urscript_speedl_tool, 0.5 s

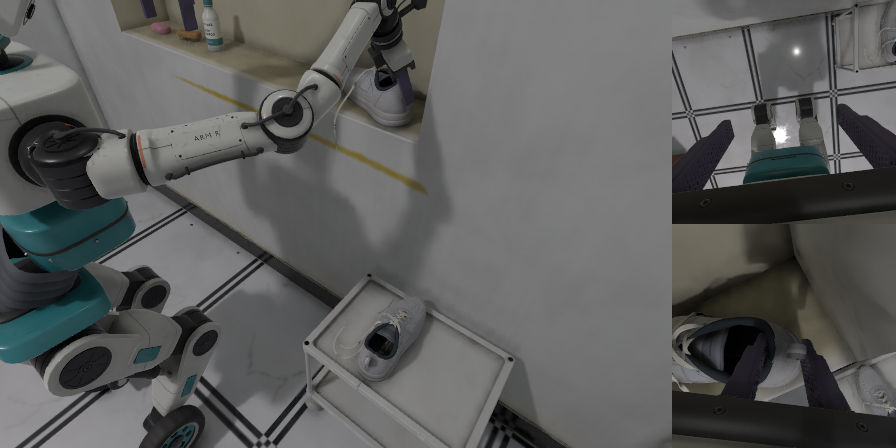R 173 378 880, 38 85 38, 34 25 -90, 40. L -331 211 830, 0 100 0, 79 0 -61, 128. Camera 1369, 1 68 73, 100 -2 0

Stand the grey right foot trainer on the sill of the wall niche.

speedl(in_tool([-0.001, 0.001, 0.001, -0.01, 0.00, -0.01]), a=5) # right
rq_move(132) # right
speedl(in_tool([0.000, 0.000, 0.000, 0.00, 0.00, 0.00]), a=5) # left
rq_move(0) # left
